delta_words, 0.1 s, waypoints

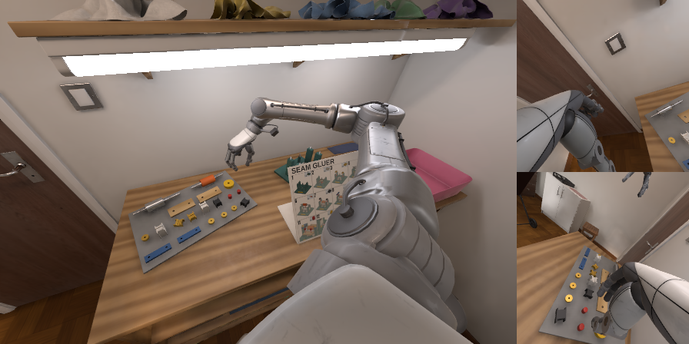R -68 456 565, -1 100 -1, -92 -1 -40, 36, tips 14 25 134, 25 77 135, 7 77 135, -11 44 72. L -510 219 226, 0 100 0, 70 0 -72, 104, tips 9 10 133, 25 -112 135, 6 -113 135, -11 -113 131. Base. Head -44 41. Camera 657, 0 66 75, 100 0 0

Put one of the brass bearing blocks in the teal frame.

R left 73 down 13 near 40 ccw 18 close 1t500500500i500500500m500500500r500500500 L right 0 tipaway 0 B500500500 E501500
